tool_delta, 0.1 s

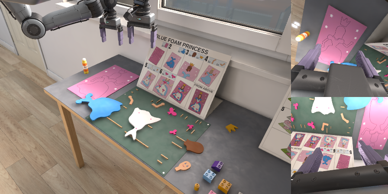R -14 379 897, 0 100 0, -91 0 43, 94. L -177 462 1113, 0 100 0, 91 0 -42, 94. Base. Camera 1391, 0 60 80, 100 0 0

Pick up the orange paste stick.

R501501500500500500500 L499499500500500500500 B532477526
